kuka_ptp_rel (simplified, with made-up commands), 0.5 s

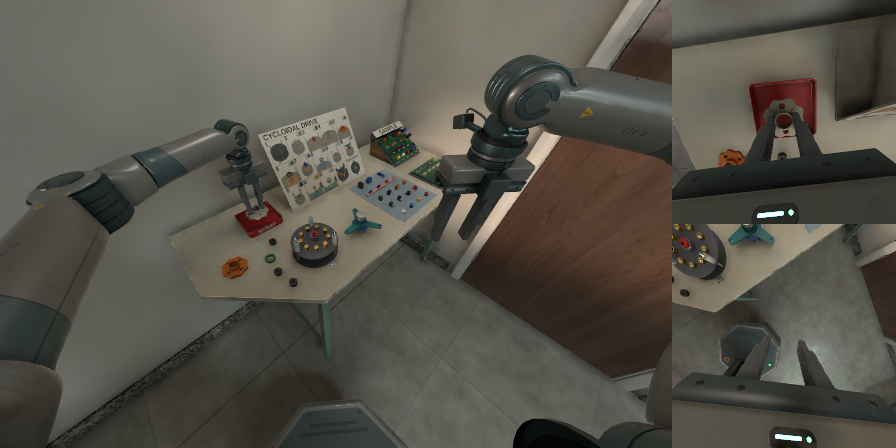R joints 106 56 -84 131 -71 98 -104, 439 -263 1008, 0 0 -100, 0 -100 0, 50. L joints 84 28 -85 64 84 -90 76, 758 237 833, -1 0 -100, 64 -76 0, 33. Torso joints 619. Base. Camera 138 -6 1347, 71 -5 -70, -7 -100 0

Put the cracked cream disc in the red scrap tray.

R: PTP_REL {A1 -0.02, A2 -0.03, A3 -0.01, A4 -0.06, A5 -0.01, A6 0.01, A7 -0.04}
L: PTP_REL {A1 -0.92, A2 -0.53, A3 -0.11, A4 -1.51, A5 -0.51, A6 0.95, A7 -0.96}
L: GRIP(0.5)
